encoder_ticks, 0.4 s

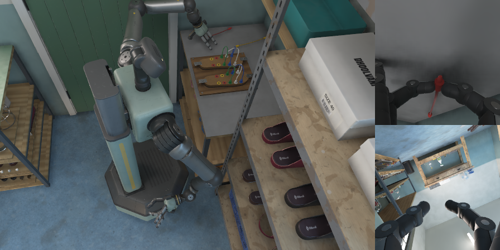R joints 37 29 -136 69 -69 41 -126, -78 -310 413, -99 9 -7, -11 -95 30, 22, tips 0 -21 145, 23 103 129, 0 19 147, -23 103 129. L joints 118 67 -113 96 -71 -3 41, 611 452 794, 42 3 -91, -21 98 -6, 7, tips 0 14 128, 23 -86 142, 0 -10 131, -23 -83 143. Torso joints 482. Base. Camera -166 -825 2089, 26 47 -84, 91 -42 4
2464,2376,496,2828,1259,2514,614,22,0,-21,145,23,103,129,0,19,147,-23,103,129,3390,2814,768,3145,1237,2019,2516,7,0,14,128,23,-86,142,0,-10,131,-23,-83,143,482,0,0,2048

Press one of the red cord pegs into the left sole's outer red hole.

2464,2375,496,2828,1259,2514,613,22,0,-21,145,23,103,129,0,19,146,-23,103,129,3412,2905,793,3289,1176,1990,2567,0,0,5,123,23,-88,141,0,6,120,-23,-88,140,482,0,0,2048
